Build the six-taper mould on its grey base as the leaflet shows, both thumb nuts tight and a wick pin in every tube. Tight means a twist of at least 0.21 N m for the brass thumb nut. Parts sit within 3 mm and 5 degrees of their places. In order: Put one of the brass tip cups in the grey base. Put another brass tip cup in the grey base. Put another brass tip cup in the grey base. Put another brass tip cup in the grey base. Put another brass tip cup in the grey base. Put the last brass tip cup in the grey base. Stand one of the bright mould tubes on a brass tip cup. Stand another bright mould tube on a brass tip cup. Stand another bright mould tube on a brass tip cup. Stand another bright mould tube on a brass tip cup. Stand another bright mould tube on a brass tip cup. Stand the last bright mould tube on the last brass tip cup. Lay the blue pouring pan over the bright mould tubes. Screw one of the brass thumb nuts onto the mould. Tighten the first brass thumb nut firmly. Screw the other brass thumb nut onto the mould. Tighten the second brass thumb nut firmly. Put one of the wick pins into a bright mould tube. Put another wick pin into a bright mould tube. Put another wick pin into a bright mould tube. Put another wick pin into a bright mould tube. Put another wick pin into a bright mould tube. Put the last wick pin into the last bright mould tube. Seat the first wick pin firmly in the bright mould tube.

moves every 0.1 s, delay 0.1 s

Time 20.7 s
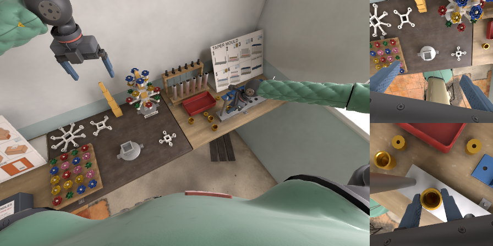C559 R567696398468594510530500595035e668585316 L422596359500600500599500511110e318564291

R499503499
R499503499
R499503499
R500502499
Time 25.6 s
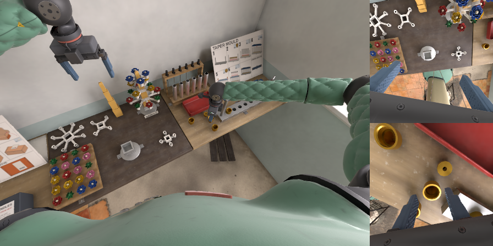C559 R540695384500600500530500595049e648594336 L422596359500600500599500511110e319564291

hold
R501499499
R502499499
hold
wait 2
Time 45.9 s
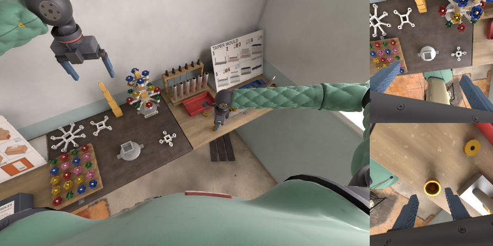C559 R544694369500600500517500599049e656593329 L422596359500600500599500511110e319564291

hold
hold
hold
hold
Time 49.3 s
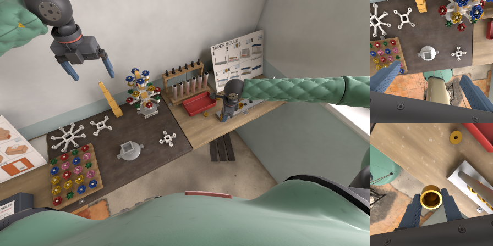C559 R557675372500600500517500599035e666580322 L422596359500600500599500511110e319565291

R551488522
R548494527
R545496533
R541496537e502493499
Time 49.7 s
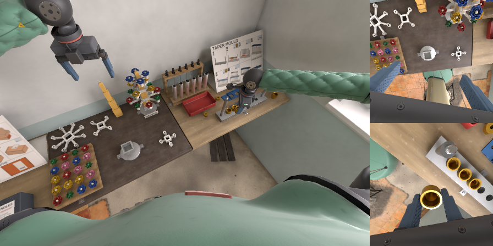C559 R577672384499600500517500599035e673574313 L422596360500600500599500511110e318565292

R537496540e498495505
R533499542e493500511
R530505545e489504516
R525516540e485509520
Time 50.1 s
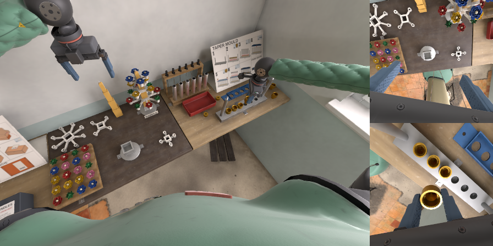C559 R593674404499600499517501599035e673572314 L422596360500600500599500511110e318565291

R519529534
R512538523
R506540512
R502532504
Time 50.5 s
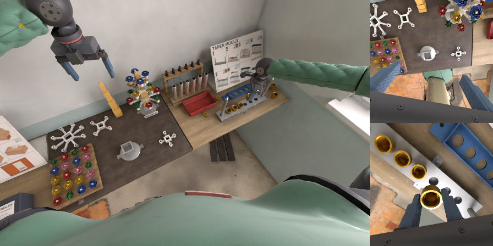C559 R598688413499600499517501599035e667578320 L422596359500600500599500511110e318565291

R499522499
R498510498
R499503498
hold
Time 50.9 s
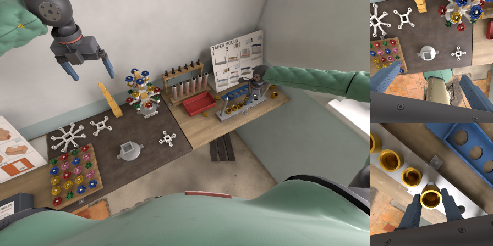C559 R598694413499600500517500599035e666582321 L422596359500600500599500511110e318565291

hold
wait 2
R498498498
hold
hold
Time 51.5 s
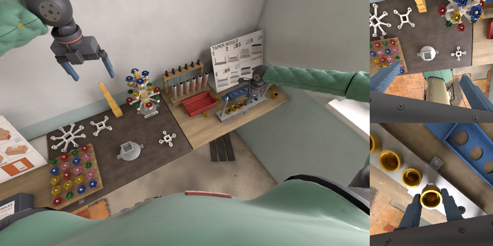C559 R598694413500600500517500599035e666582321 L422596359500600500599500511110e318565291

R499497499
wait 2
R500499499
R500501499
R500502499
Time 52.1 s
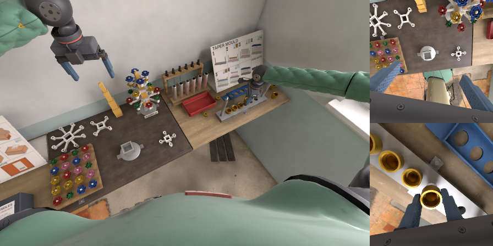C559 R598695413500600500517500599035e665582321 L422596359500600500599500511110e318565291

R499503499
R499503499
R499503499
R499503499
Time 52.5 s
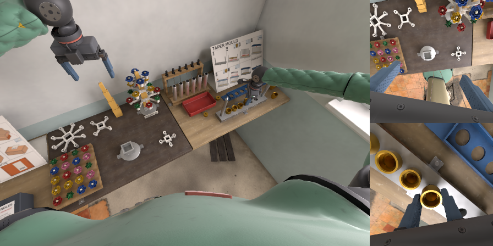C559 R598697413500600500517500599035e665583321 L422596359500600500599500511110e318565291

R499503498e493502509
R499503499e492503510
R500502499
R500502499
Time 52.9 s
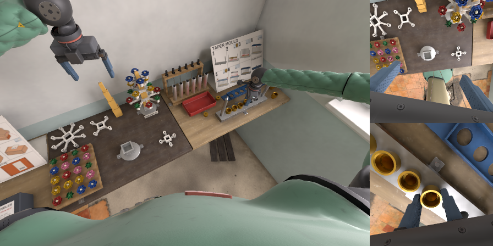C559 R598699413499600500517500599035e664583322 L422596359500600500599500511110e318564291

R500503499
R499503499
R499503499
R499502499
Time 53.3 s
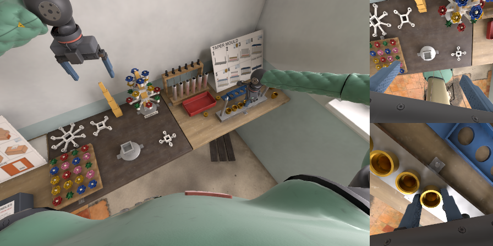C559 R598701413500600500517500599035e664584323 L422596359500600500599500511110e318564291

R499498499
hold
R500497499
hold
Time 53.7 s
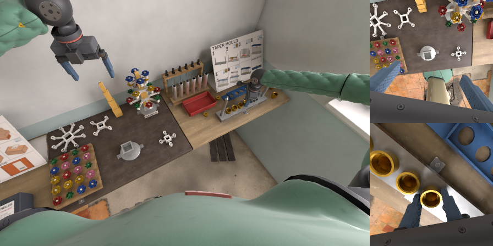C559 R598700413500600500517500599035e664584323 L422596360500600500599500511110e318565291

hold
hold
R499498499500500500514
R499498499
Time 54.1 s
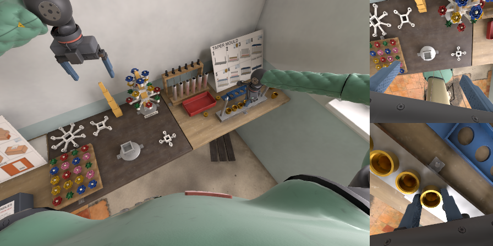C559 R598700413499600500517500599035e664584323 L422596359500600500599500511110e318564291

hold
hold
R500498498
R500492498
R500483498
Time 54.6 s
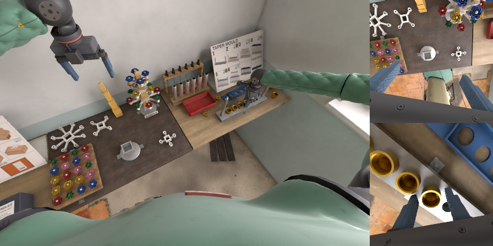C559 R598700413499600500517501599049e664583322 L422596359500600500599500511110e318564291

R503470498
R508459497
R520456495
R533461492500501499500
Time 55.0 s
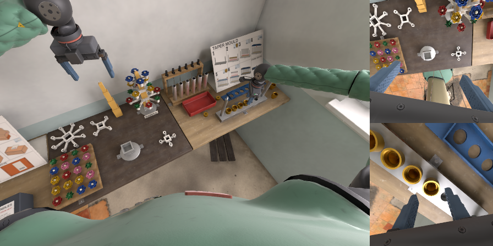C559 R601687412500600500517500599049e670577317 L422596359500600500599500511110e318564291

R542470492e516483481
R548477494500500500500e514483483
R551484499
R551489504
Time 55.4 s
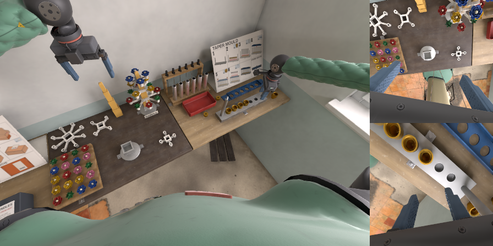C559 R619676410500600500517500599049e677569308 L422596359500600500599500511110e318565292

R550494511
R548498519
R541503528
R534510533
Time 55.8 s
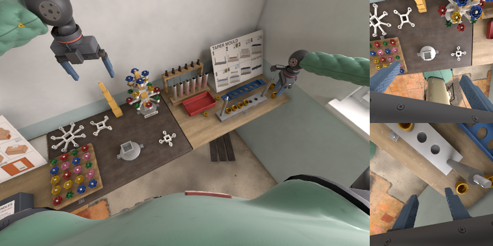C559 R640675416500600500517500599049e677569307 L422596360500600500599500511110e318565292

R527521535e477517533
R519530531e473521537
R510534521501500499500
R504533510
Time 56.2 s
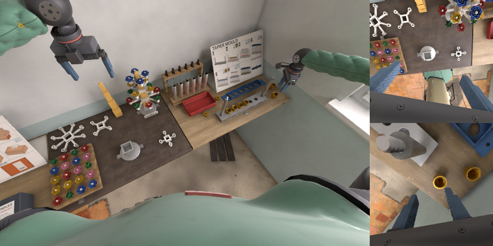C559 R651685430499600499517501599049e670576317 L422596360500600500599500511110e318564291

R501524502
R500514499
R499506498
hold
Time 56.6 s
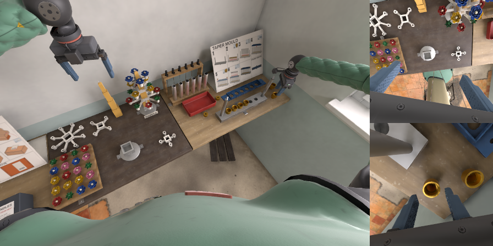C559 R652695431500600500517500599049e667580319 L422596359500600500599500511110e318564291

hold
hold
R498502500
R498507500
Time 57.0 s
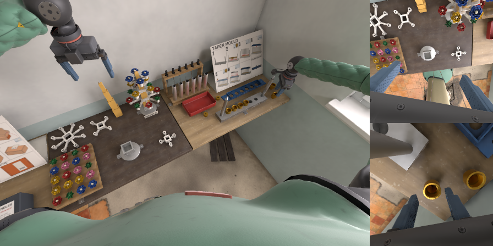C559 R651695432500600500517500599049e667580320 L422596359500600500599500511110e318564291

R499512500
R500514500
R499512499
R499507499
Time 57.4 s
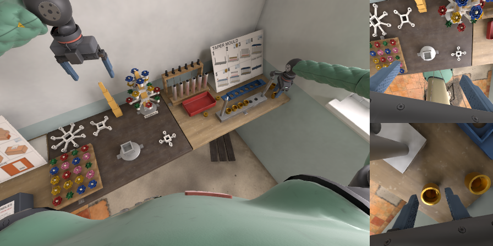C559 R651701432500600500517500598049e664584321 L422596359500600500599500511110e318564291

R499502499
hold
hold
R500497499500500500460
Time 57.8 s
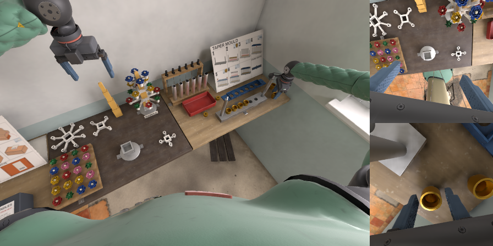C559 R651703432500600500517500599049e664584321 L422596359500600500599500511110e318564291

R500497499500500500460
R499498499500500500460
hold
R499498499500500499490
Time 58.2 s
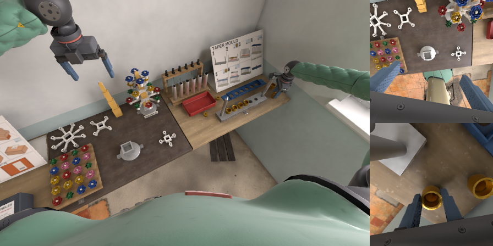C559 R651703432500600500517500598035e664584322 L422596359500600500599500511110e318564291

R499498499500500499490
R499497498500500500490
R499490498
R498481496e500493503
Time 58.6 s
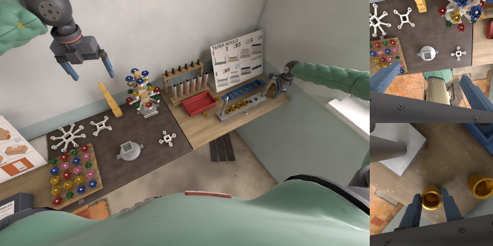C559 R651702432500600500517500599035e664584321 L422596359500600500599500511110e318564291

R495470486e509485494
R490464474e517481483
R484467461e521482475
R478475455e519485474
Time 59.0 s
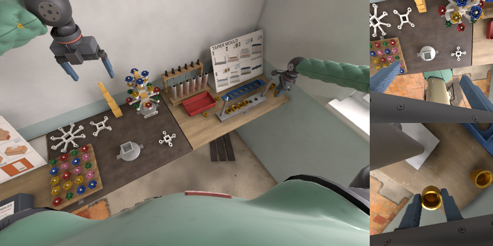C559 R647690423501600500517500599035e673575312 L422596359500600500599500511110e318564290

R472481453e516487476
R467485457e511492482
R461487467e504495494
R455489481
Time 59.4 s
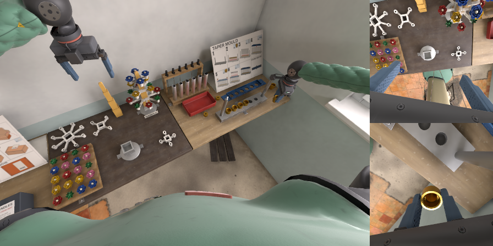C559 R632683405501600500517500598035e679570303 L422596360500600500599500511110e318565292

R451491501
R451494517
R453501528
R461510530
